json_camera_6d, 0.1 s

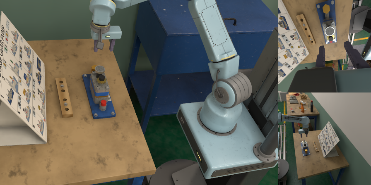R -154 -163 1338, -18 70 69, 94 -8 33, 47. Camera 1071, 17 -70 -69
{"arm": {"position": [-0.154, -0.163, 1.338], "rotation": [-0.286, -0.712, 0.642, 0.941, -0.082, 0.329], "gripper": 0.047}}

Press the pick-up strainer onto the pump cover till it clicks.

{"done": true}
